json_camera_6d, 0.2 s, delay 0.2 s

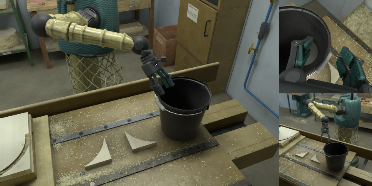R 118 -24 1166, 51 85 17, -63 49 -60, 69. Camera 1052, 0 -78 -63
{"arm": {"position": [0.118, -0.024, 1.166], "rotation": [0.593, -0.202, -0.780, -0.626, 0.494, -0.604], "gripper": 0.069}}

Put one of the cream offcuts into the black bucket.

{"arm": {"position": [0.054, 0.019, 1.149], "rotation": [0.563, -0.303, -0.769, -0.584, 0.512, -0.630], "gripper": 0.079}}
